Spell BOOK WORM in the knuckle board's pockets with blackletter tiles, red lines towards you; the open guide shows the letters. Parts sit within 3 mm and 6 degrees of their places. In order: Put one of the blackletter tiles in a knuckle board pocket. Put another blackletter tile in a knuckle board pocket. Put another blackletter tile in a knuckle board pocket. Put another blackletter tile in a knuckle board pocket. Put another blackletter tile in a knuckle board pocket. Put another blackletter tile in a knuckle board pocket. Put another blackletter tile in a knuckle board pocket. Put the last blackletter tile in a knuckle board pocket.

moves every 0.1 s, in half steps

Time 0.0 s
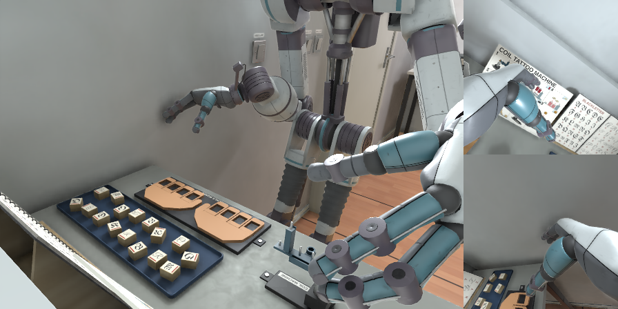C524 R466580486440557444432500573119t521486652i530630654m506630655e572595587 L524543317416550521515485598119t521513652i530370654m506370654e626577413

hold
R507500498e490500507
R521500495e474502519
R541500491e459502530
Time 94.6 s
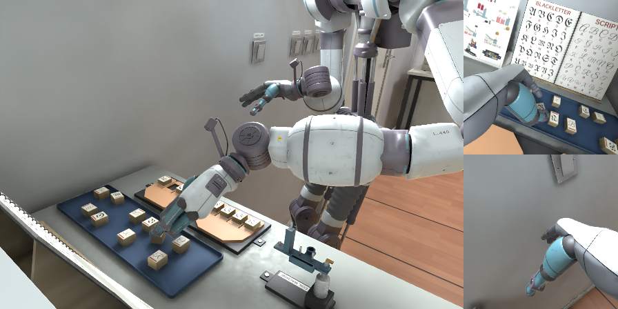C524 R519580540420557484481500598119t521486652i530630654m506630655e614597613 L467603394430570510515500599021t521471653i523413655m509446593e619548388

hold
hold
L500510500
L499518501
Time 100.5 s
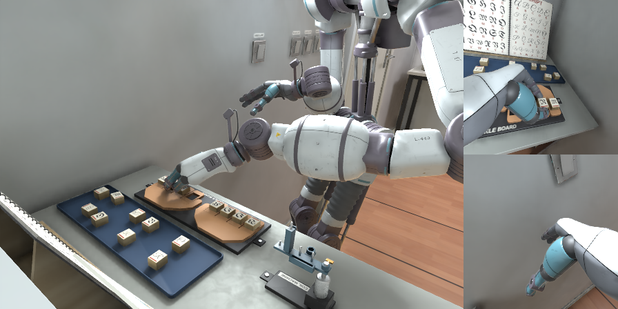C524 R519580540420557484481500598119t521486652i530630654m506630655e614597613 L466607444443569544561500579014t523466653i523420655m509445579e616554391

Lt500502500
Li500499500
Lt499504500i499497500
Lt498506500i499494500m500500504
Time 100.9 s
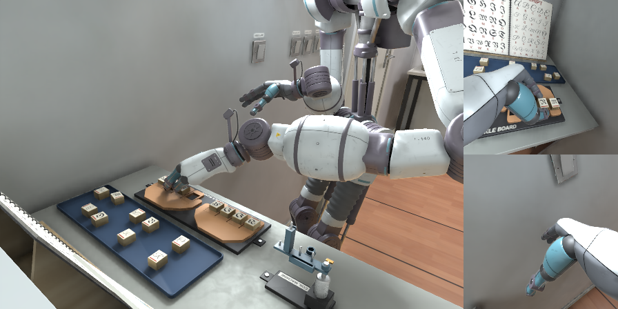C524 R519580540420557484481500598119t521486652i530630654m506630655e614597613 L466607444443569544561500579016t523468653i523419655m509446579e616554391

Li499493500m500500507
Lt497505500i499493500m499499509
L500500500t499501500m499500508
L499488499t500498500i499495500m500500507
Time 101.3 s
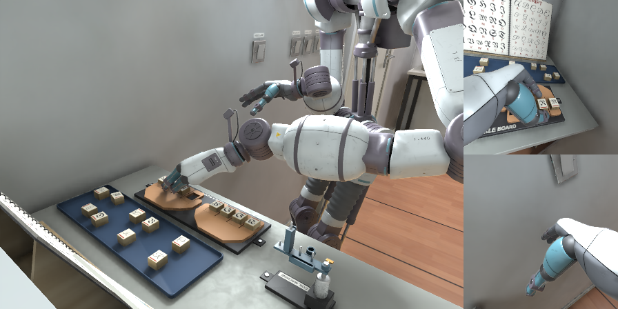C524 R519580540420557484481500598119t521486652i530630654m506630655e614597613 L466607444443569544561500579024t521474653i522413654m509445587e616554391

L499474499500502500500
L494464497500506500500i500501500
L491468498499510499500t500499500i500503500
L486474492496518496500i500504500
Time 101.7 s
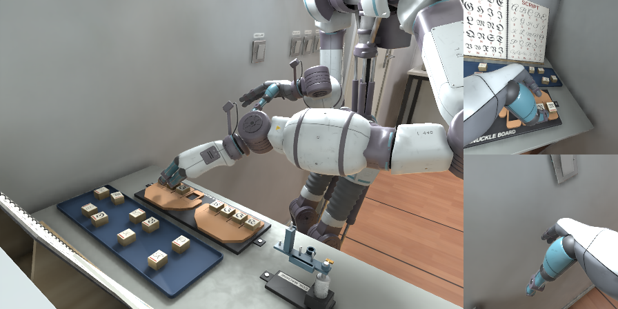C524 R519580540419557484481500598119t521486652i530630654m506630655e614597613 L465602444444570546564501577023t521471653i522411655m509446592e615550389

L480480490494526495500
L474484487494532492500i500501500
L473488488494536492500
L470492486493540493500
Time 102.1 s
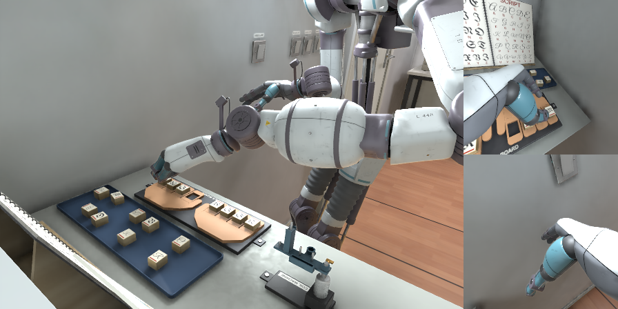C524 R519580540419557484481500598119t521486652i530630654m506630655e614597613 L461598443458574552578500562022t521471653i522413655m509446592e608539382

L470496486491540495500e445426471
L470496486491540495500e442430477
L470496486491540495500e444446487
L471500487491540495500e443456491
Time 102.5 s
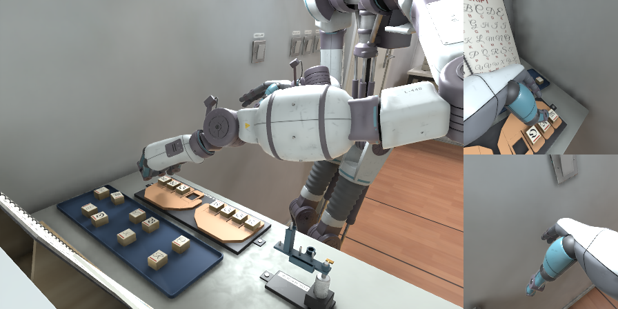C524 R519580540419557484481500598119t521486652i530630654m506630655e614597613 L456598440476579557592501538022t521471653i522413655m509446592e597527378

L470498489490540496500
L470496489489540498500
L468496490490540499500
L470498491490540499500
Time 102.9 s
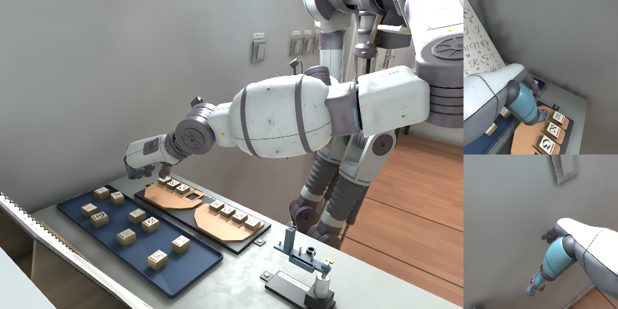C524 R519580540419557484481500598119t521486652i530630654m506630655e614597613 L451598438493583555599501512022t521471653i522413655m509446592e585521378

L471498493490538499500
L471496493489540500500
L471498493489540500500
L471498493490540502500
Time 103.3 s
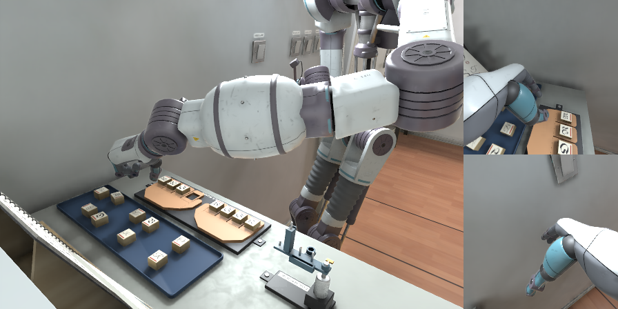C524 R519580540420557484481500598119t521486652i530630654m506630655e614597613 L445598436507587549599501484022t521471653i522413655m509446592e575525383

L471498493490538502500
L473500494489538503500
L473500494489540503500
L473500494490540505500
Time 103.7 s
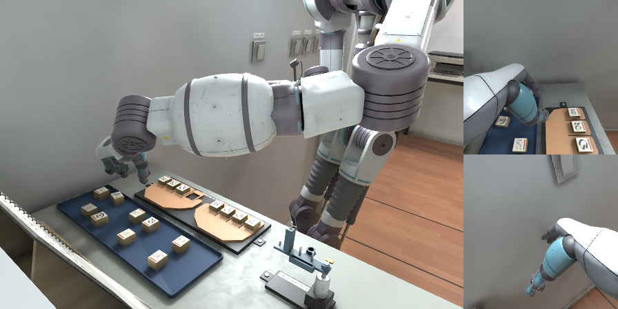C524 R519580540420557484481500598119t521486652i530630654m506630655e614597613 L440597434517590539591501458022t521471653i522413655m509446592e563527390

L471498493490538505500e434494540
L474500493490538505500e434490542
L474500493490538507500e432490544
L477508495492536506500e437496545
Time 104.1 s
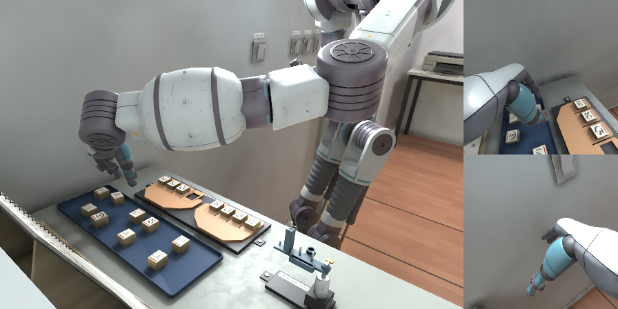C524 R519580540419557484481500598119t521486652i530630654m506630655e614597613 L435597432523593528576501435022t521471653i522413655m509446592e550526398

L480510495493534505500
L483510495493526505500
L486510495494520503500
L494518497
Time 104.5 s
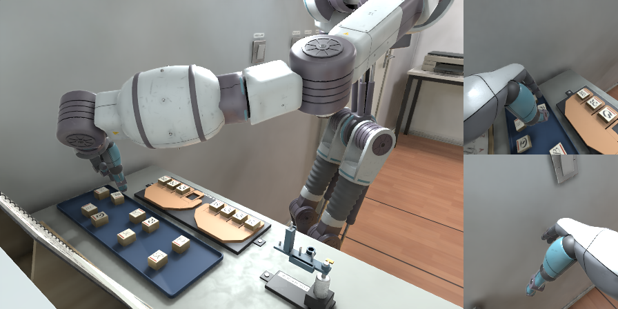C524 R519580540420557484481500598119t521486652i530630654m506630655e614597613 L432599431524595521564501423022t521471653i522413655m509446592e540526406

L497520500499504501500
L500514500
hold
hold
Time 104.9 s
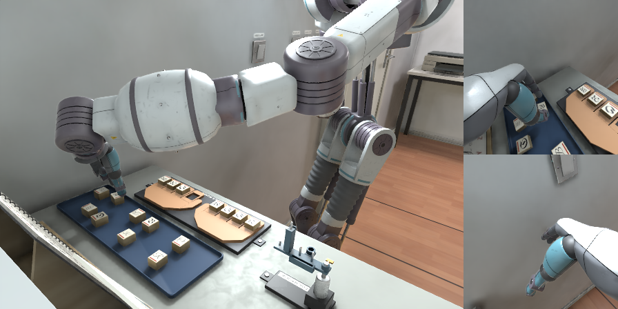C524 R519580540420557484481500598119t521486652i530630654m506630655e614597613 L431602431524595519561501421022t521471653i522413655m509446592e539527408

hold
L501510501
L501518501
L501526501
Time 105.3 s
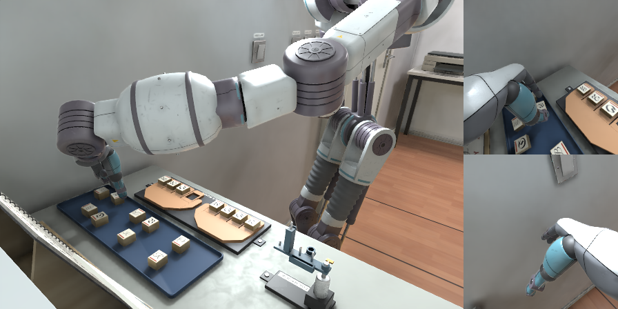C524 R519580540420557484481500598119t521486652i530630654m506630655e614597613 L432605431524595519561500421022t521471653i522413655m509446592e539528408

L500526500499500499500
L500522500
L500516500
L500508500
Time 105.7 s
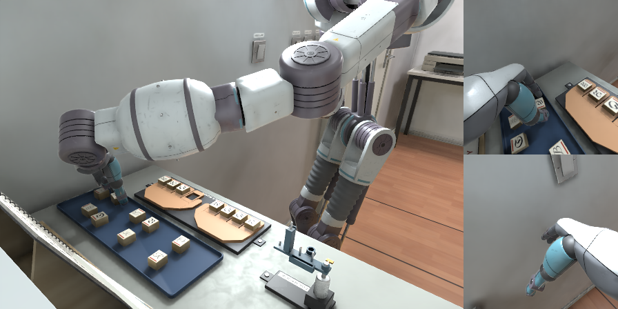C524 R519580540420557484481500598119t521486652i530630654m506630655e614597613 L432609431524595518561500421022t521471653i522413655m509446592e538530410

L500504500
hold
Lt500497500i500503500
Lt500496500i501504500
Lt500496500
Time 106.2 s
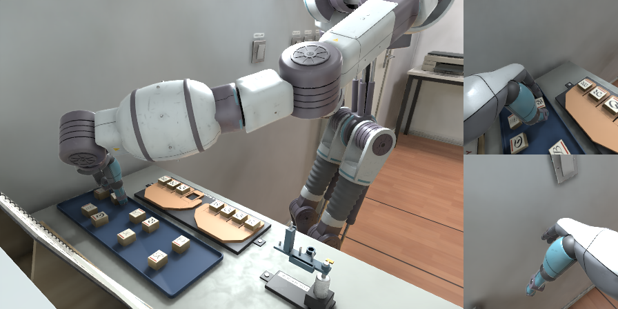C524 R519580540420557484481500598119t521486652i530630654m506630655e614597613 L432609431524595518561500421017t522468653i523416655m509446592e538530410

Lt500496500i501504500
Lt500497500i500504500
Lt500497500i500504500
Lt500499500i500501500
Lt500496499i500504499m500500499
Lt500492498i501508498m500501496
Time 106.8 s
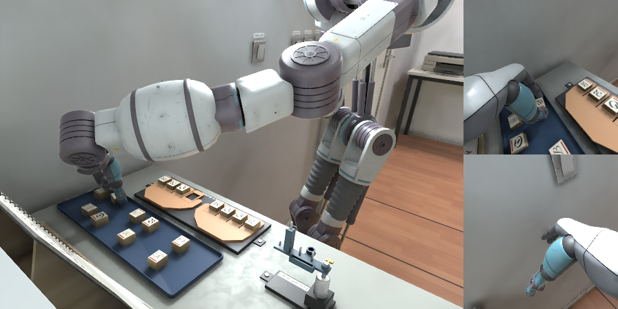C524 R519580540420557484481500598119t521486652i530630654m506630655e614597613 L432609431524595518561500421013t522466653i523419655m509446592e538530410

Lt500491498i501509498
L500492500t501490498i502510498m500500496
L500480500m500500496
L501466501500498500500t501490498m500500496
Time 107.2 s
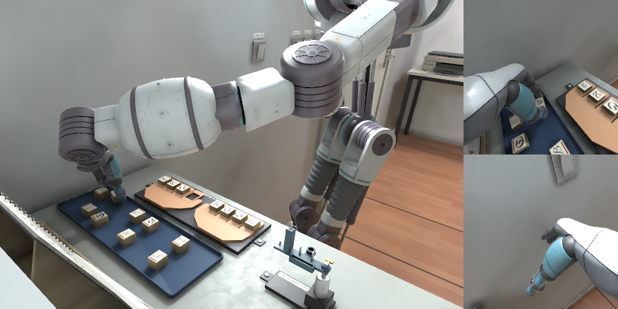C524 R519580540420557484481500598119t521486652i530630654m506630655e614597613 L432607431524595518561500421012t521465653i524419655m509446587e538529410

L507460501500494500500m500500496e523482466
L514462499500486500500e540482453
L521468498500478500500m500500496
L527478500500470500500
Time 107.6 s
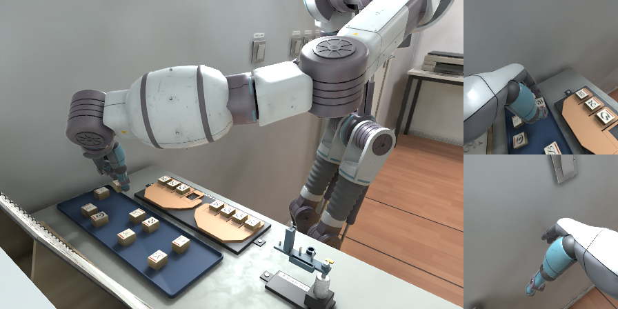C524 R519580540420557484481500598119t521486652i530630654m506630655e614597613 L434599431522595520570499428012t521465653i524419655m509446582e545526401

L533486503499464501500
L536488503499462501500m500499498
L538492503497460500500
L537496501497460500500
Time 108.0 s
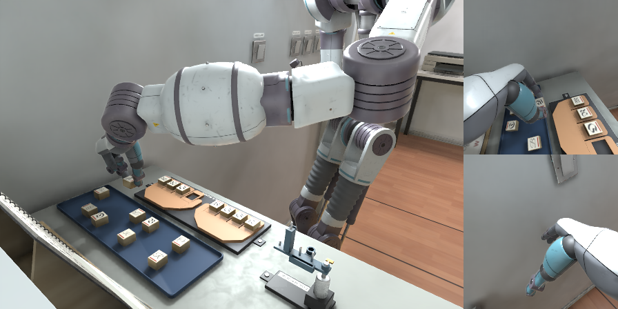C524 R519580540420557484481500598119t521486652i530630654m506630655e614597613 L441597431516596523586497449012t521465653i524419655m509445579e561524390

L537500501497460500500e565476456
L538502503500460500500e561474461
L537500504500462500500
L537500504499462499500
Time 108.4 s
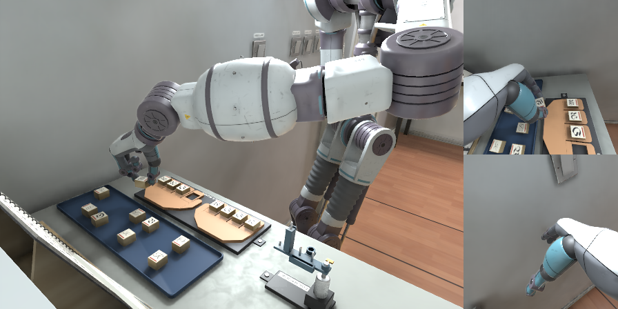C524 R519580540420557484481500598119t521486652i530630654m506630655e614597613 L448597432510596526597497475012t521465653i524419655m509445579e573519382

L537500504499460499500
L537500504499460499500
L537500504499462499500
L537500504497462497500
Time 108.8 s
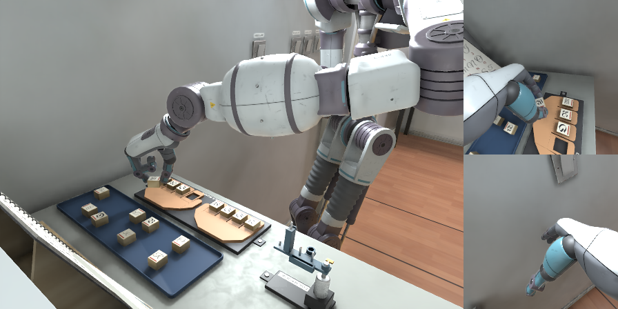C524 R519580540420557484481500598119t521486652i530630654m506630655e614597613 L456597433504596526600496502012t521465653i524419655m509445579e583516378

L536500503497460497500
L534498504497460497500
L534500504499462499500
L534500504499462499500
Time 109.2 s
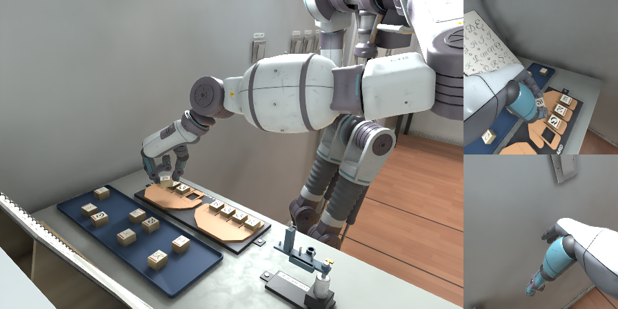C524 R519580540420557484481500598119t521486652i530630654m506630655e614597613 L463597434498597525596495529012t521465653i524419655m509445579e589517376

L536500503497460497500e515504498
L536500506497460497500
L533500506497462497500t502490498m500499499
L536504506498462496500
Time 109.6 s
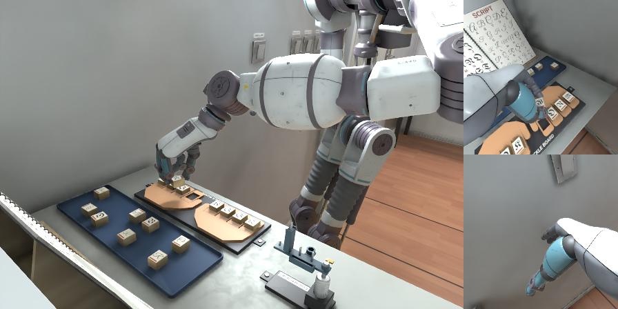C524 R519580540420557484481500598119t521486652i530630654m506630655e614597613 L470597434492597523584494554012t522464653i524419655m509445579e593519376

L536506506498462496500
L533508506498464496500
L528512504498466496500
L524516503500472497500
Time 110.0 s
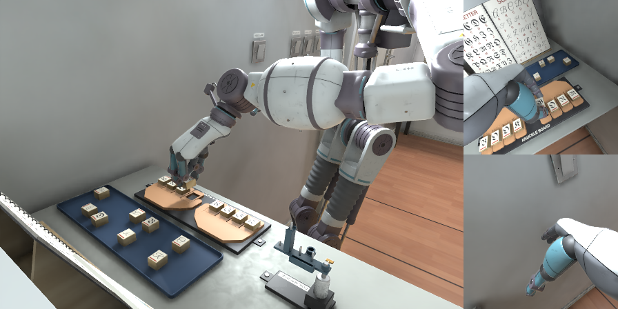C524 R519580540420557484481500598119t521486652i530630654m506630655e614597613 L475598435489597520570493571012t522464653i524419655m509444578e593522377

L520522502500480497500
L513524504500488497500
L506524503e490508505
L501520501499498499500
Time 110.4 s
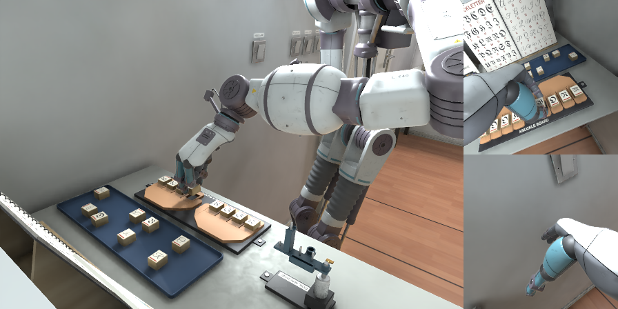C524 R519580540420557484481500598119t521486652i530630654m506630655e614597613 L478603435488597519562492578012t522464653i524419655m509444578e593525378

L500510500
hold
hold
hold
L500506500497498503500
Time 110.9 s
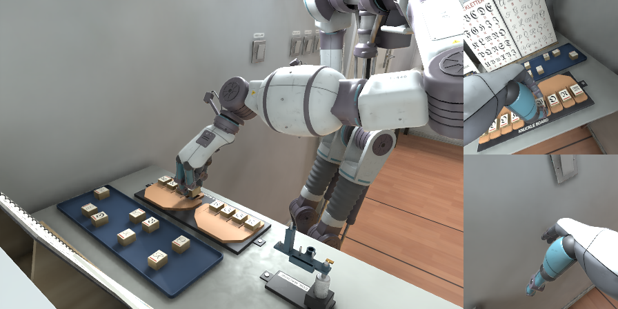C524 R519580540420557484481500598119t521486652i530630654m506630655e614597613 L478604435488598519562492578012t522464653i524419655m509444578e592525378

L499508501495496506500
L500510503
L499508501497498503500
L499506499
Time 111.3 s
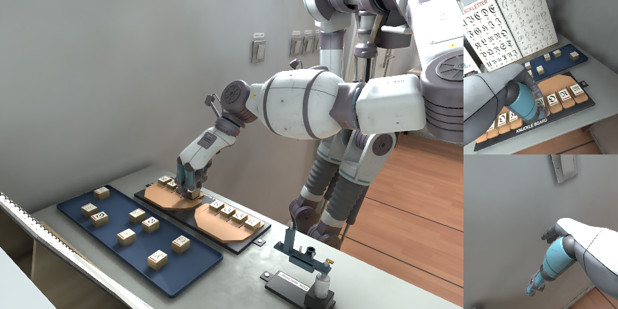C524 R519580540420557484481500598119t521486652i530630654m506630655e614597613 L478606436485598516561496580012t522464653i524419655m509444578e592527379

L496504499499500504500
L496502499500500506500
L499502499500500508500
L501504499502500513500
